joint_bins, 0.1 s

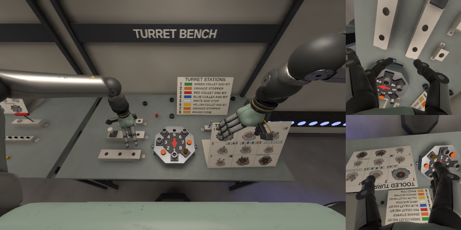R joints 141 56 -124 138 -77 25 77, 372 -264 354, 0 0 -100, 0 100 0, 126, tips 0 -75 145, 23 74 147, 0 74 147, -23 74 147. L joints 105 41 -124 106 -65 6 -13, 498 242 167, -3 0 -100, 97 25 -3, 46, tips 0 32 145, 23 -101 131, 0 -31 147, -23 -102 129. Torso joints 850. Base. Head 0 50. Camera 132 0 752, 64 0 -77, 0 -100 0

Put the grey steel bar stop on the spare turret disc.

128 128 128 128 128 128 128 255 128 128 128 128 128 128 128 128 128 128 128 128 129 135 125 121 128 130 114 93 128 128 128 128 128 128 128 128 128 128 128 128 128 128 128 128 128 128
